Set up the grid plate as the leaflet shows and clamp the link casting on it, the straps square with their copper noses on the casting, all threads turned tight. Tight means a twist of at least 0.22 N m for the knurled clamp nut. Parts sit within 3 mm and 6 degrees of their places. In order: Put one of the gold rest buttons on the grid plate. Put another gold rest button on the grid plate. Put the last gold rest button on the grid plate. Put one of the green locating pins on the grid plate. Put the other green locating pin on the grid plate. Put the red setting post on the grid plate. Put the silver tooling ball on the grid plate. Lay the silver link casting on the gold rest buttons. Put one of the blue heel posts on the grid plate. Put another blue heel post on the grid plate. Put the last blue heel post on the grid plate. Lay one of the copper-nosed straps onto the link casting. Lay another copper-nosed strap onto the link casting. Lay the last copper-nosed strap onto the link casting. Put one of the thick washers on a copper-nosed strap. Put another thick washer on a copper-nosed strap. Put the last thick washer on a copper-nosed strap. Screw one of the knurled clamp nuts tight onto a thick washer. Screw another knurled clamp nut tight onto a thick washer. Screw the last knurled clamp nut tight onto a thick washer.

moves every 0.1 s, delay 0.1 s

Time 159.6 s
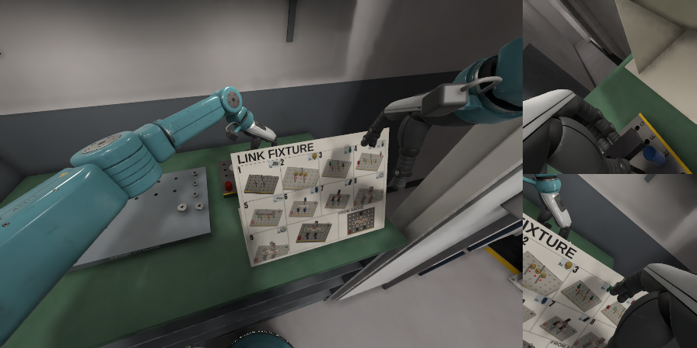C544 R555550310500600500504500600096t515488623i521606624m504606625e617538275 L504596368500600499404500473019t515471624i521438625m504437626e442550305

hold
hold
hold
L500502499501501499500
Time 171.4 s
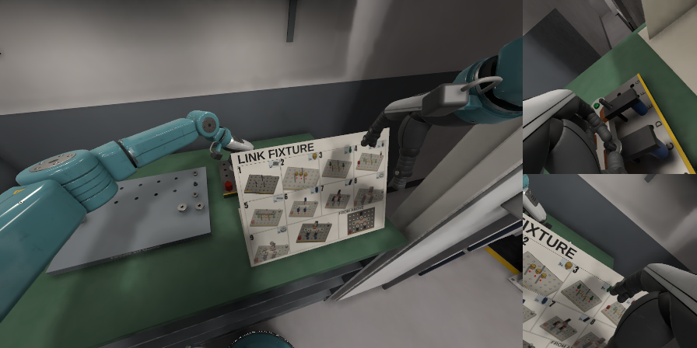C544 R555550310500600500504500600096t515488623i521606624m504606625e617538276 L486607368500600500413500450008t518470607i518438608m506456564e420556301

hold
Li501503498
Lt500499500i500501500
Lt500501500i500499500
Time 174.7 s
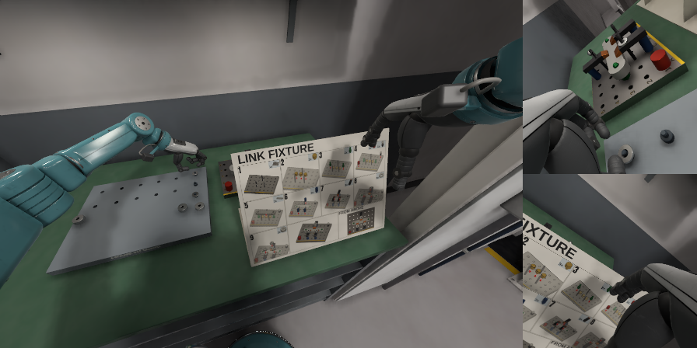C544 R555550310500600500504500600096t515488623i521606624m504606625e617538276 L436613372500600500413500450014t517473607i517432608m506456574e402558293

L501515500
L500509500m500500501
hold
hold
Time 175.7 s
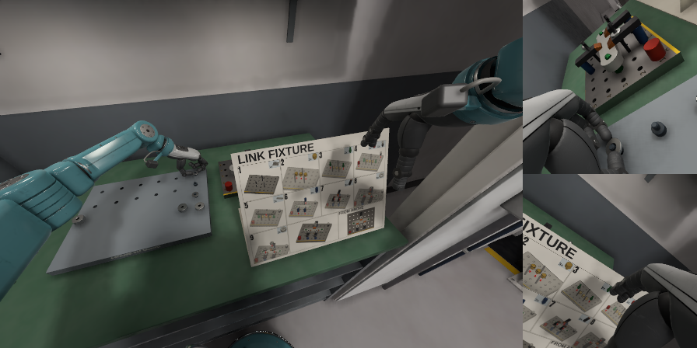C544 R555550310500600500504500600096t515488623i521606624m504606625e617538276 L437618372500600500413500450008t518469607i518437608m506456575e404561294

Lt500501499i500502499m500500499
L500500500500500501500t500498498i501503498m500500497
L500495500
L500486500t500496498i500504498m500500497
L500473500i500505498m500500497
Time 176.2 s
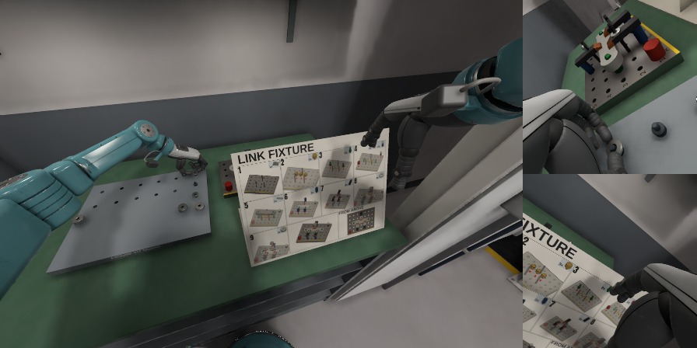C544 R555551310500600500504500600096t515488623i521606624m504606625e617538275 L437616372499600500413499450007t518470606i518438608m506456572e403559294

L502463500m500500497
L513459500m500500497e496479503
L527460500
L541470501i501505498m500500497
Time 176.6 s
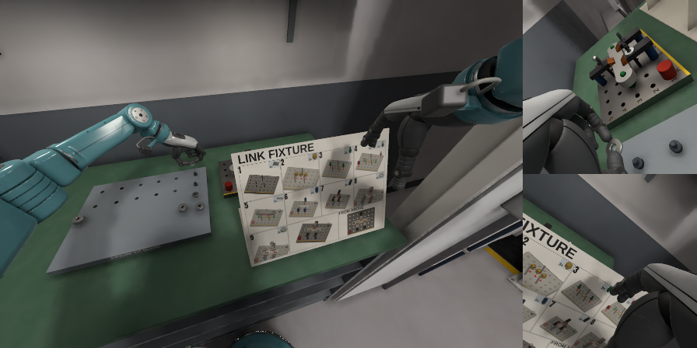C544 R555550310500600500504500600096t515488623i521606624m504606625e617538276 L440601372499600500413500450007t518469606i518438608m506456568e402552294

L550482501
L555492501
L556495500m500499498e525495512
L556497500e528495512
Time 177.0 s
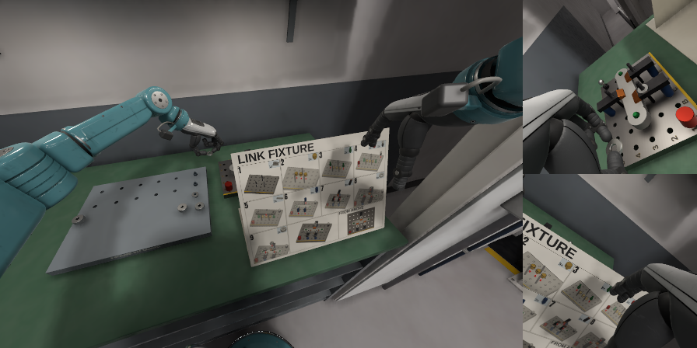C544 R555550310500600500504500600096t515488623i521606624m504606625e617538276 L458594373499600500413499450007t518469606i518438608m506456566e408550298

L556497501e532496511
L557498501500500499500e536497511
L556499501
L555503500
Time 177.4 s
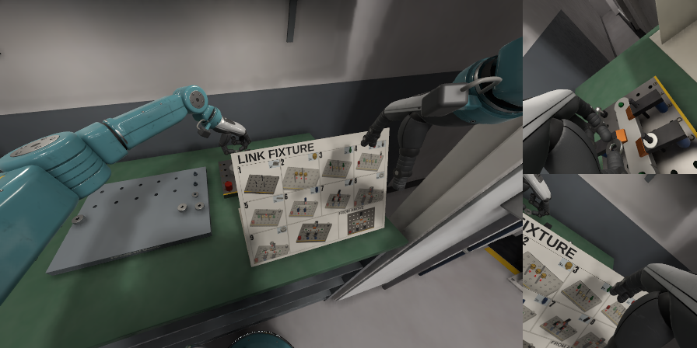C544 R555550310500600500504500600096t515488623i521606624m504606625e617538276 L482593373500600500413500450008t518469606i518438608m506455564e422548303

L550508500
L532517500
L512521500
L501516500
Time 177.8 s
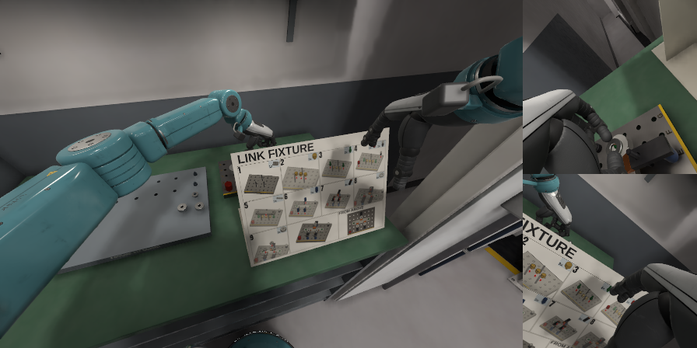C544 R555550310500600500504500600096t515488623i521606624m504606625e616538276 L502596372500600499413500450008t518469606i518438608m506455564e438549305

L500507500
hold
hold
hold
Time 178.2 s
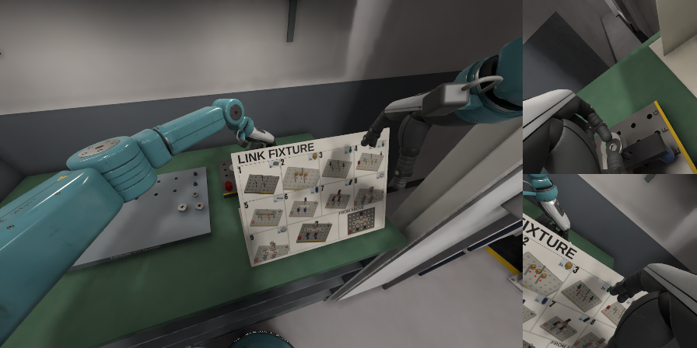C544 R555550310500600500504500600096t515488623i521606624m504606625e617538276 L503601372500600500413500450008t518469606i518438608m506455564e439551305

hold
L499503500
L499506500
L499509501
L500512501
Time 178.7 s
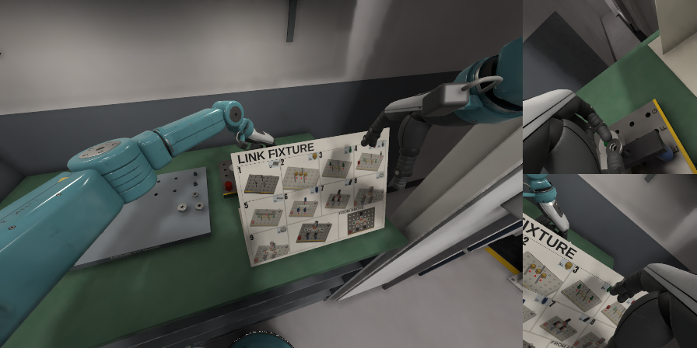C544 R555550310500600500504500600096t515488623i521606624m504606625e617538276 L502602372500600500413500450008t518469606i518438608m506455564e439552305

L500515500
L500515500
L500510500
hold
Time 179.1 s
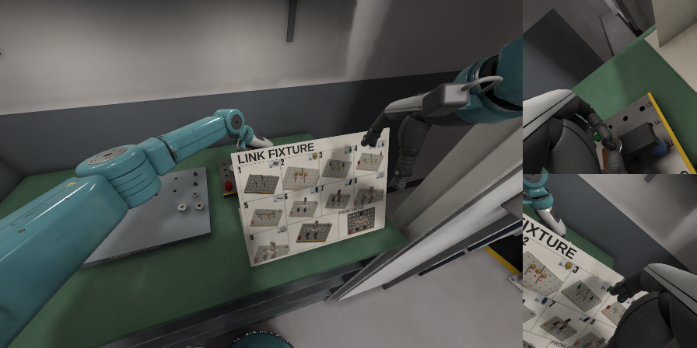C544 R555550310500600500504500600096t515488623i521606624m504606625e617538276 L502608373500600500413500450008t518469606i518438608m506455564e440555304

L500502500
hold
Lt500498499i501504498
Lt500499500i500501500
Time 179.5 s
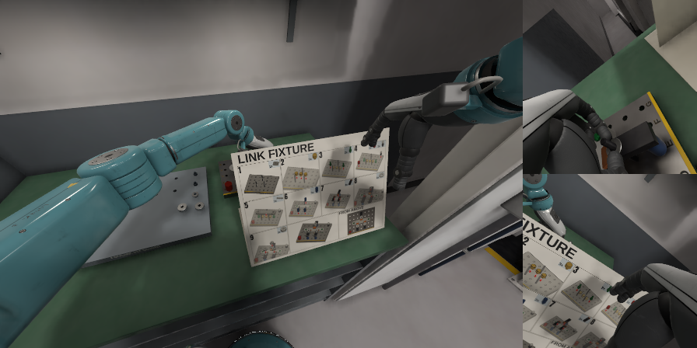C544 R555550310500600500504500600096t515488623i521606624m504606625e617538276 L502608373500600500413500450008t518469607i518438608m506455564e440555304

Lt500501500i500499500
Li500498500
Lt500503500i500497500
Lt500503501i500497500
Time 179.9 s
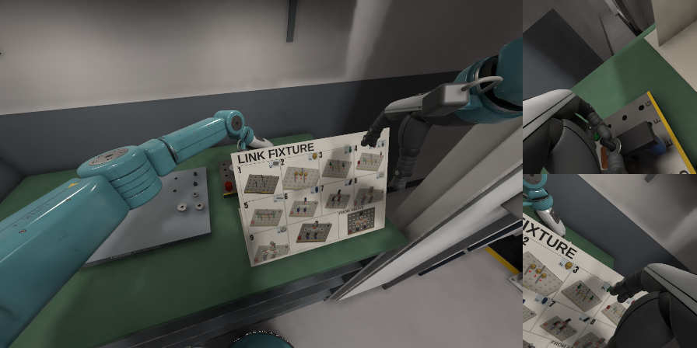C544 R555550310500600500504500600096t515488623i521606624m504606625e617538276 L502609373500600500413500450009t518470606i518437608m506455564e440555304

Lt499504500i499496500
hold
Lt499501499i499498500m500501504
Lm500500506
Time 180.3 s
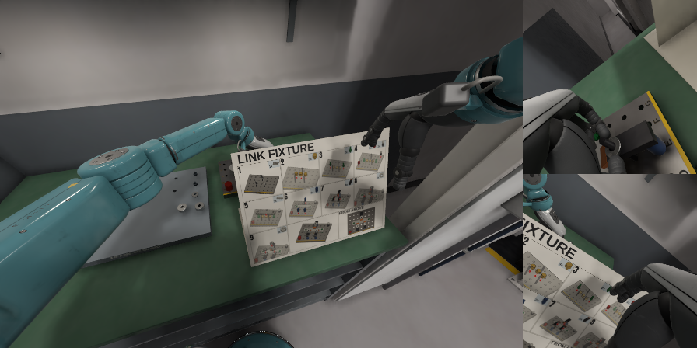C544 R555550310500600500504500600096t515488623i521606624m504606625e617538276 L502609373500600500413500450015t517474607i517433608m506455564e440556304

L500497500t500499500m500501507
L500485500m500500506
L497473499e491483502
L484469493500501500500
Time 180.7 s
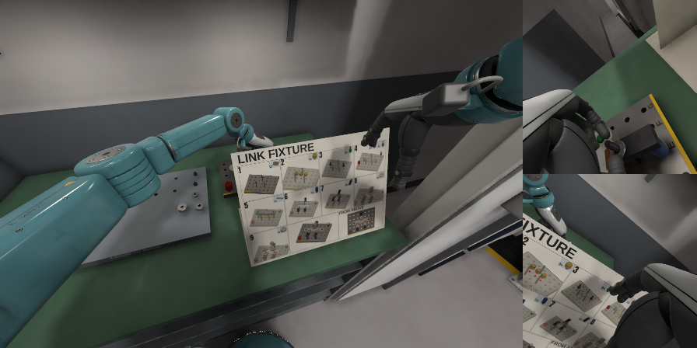C544 R555550310500600500504500600096t515488623i521606624m504606625e617538275 L502605373500600500413500450014t517474606i517432608m506456573e439554304

L469474485m500500501
L456485480500502500500
L449493477500503500500
L447498475499503500500
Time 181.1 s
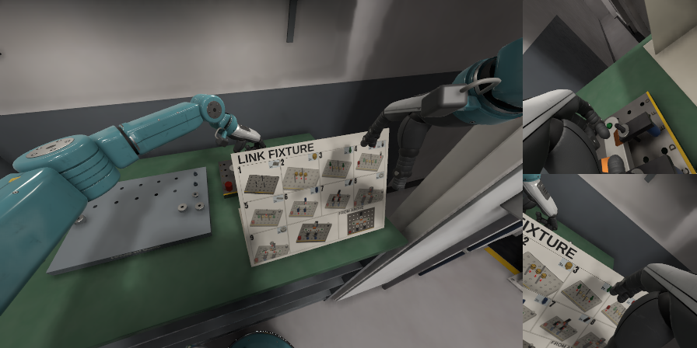C544 R555551310500600500503500600096t515488623i521606624m504606625e617538275 L485596365500600501412500452014t517473606i517432608m506456574e417550301

L447500475499503500500e448500477
L446501474499503500500e451499474
L446501475499503500500e455500472
L446503475499503500500
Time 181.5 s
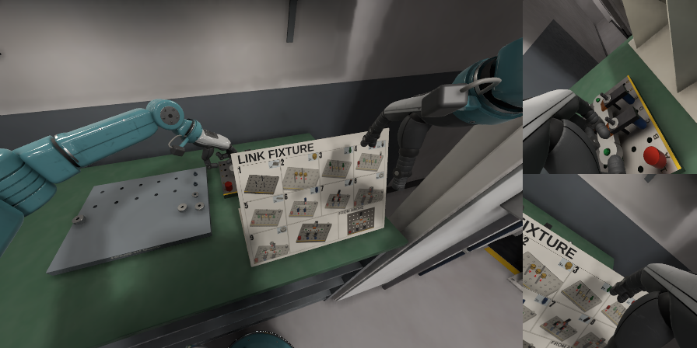C544 R555550310500600500503500600096t515488623i521606624m504606625e617538276 L463595355500600501410500456014t517473606i517432608m506456574e396550291

L448506476499503500500
L458517480499503500500
L470530486
L484535493
